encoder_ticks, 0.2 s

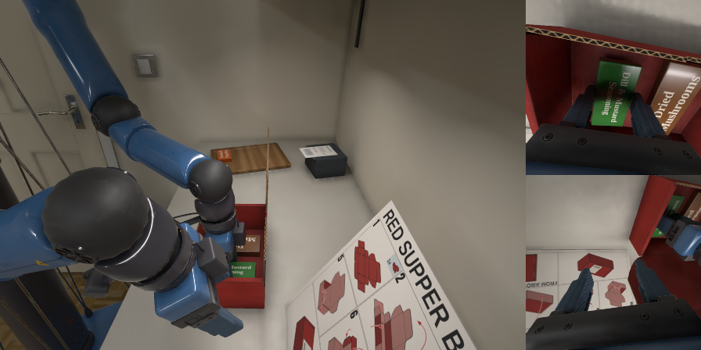R joints 16 17 101 24 -103 -29, 578 -265 172, 33 32 -89, -40 90 17, 64. L joints -35 32 57 -3 -85 39, 540 -88 30, 7 1 -100, -7 100 0, 54. Torso joints 803. Base. Camera 657 -509 518, -9 86 -51, 100 10 -1
2227,2247,3198,2318,876,1719,64,1655,2408,2695,2017,1077,2486,54,803,0,0,2048

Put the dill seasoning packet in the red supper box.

2227,2248,3197,2318,876,1719,64,1656,2411,2678,2017,1093,2486,52,803,0,0,2048
